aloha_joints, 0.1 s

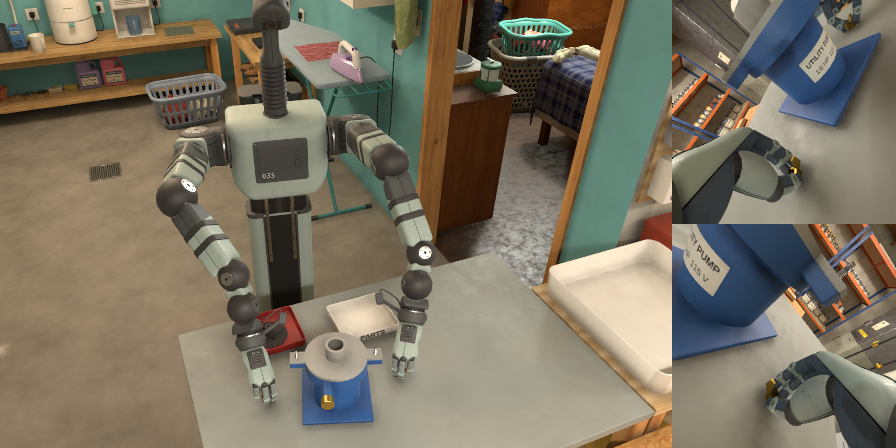R joints 99 13 45 66 27 8 -37, 673 -109 14, 7 1 -100, 99 16 7, 4, tips 12 29 104, 20 48 105, 5 43 105, -8 34 52. L joints 107 3 -9 68 -26 0 -18, 662 192 15, 7 -4 -100, -91 42 -8, 6, tips 13 -28 105, 19 -47 106, 5 -45 106, -8 -34 51. Torso joints 737. Base. Camera 1525 -114 1043, -81 15 -57, 19 98 -1
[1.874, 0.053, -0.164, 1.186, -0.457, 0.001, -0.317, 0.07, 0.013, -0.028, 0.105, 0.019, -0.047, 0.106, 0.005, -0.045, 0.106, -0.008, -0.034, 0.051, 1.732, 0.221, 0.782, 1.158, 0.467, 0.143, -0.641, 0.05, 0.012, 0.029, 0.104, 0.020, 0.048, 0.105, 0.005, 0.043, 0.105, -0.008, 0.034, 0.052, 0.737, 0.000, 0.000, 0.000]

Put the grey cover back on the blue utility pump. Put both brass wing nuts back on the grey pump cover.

[1.928, 0.049, -0.170, 1.228, -0.463, -0.009, -0.316, 0.00, 0.015, -0.043, 0.099, 0.018, -0.038, 0.103, 0.005, -0.037, 0.102, -0.008, -0.034, 0.049, 1.780, 0.233, 0.788, 1.195, 0.493, 0.134, -0.629, 0.00, 0.014, 0.044, 0.099, 0.018, 0.039, 0.103, 0.004, 0.038, 0.102, -0.008, 0.034, 0.051, 0.738, 0.000, 0.000, 0.000]
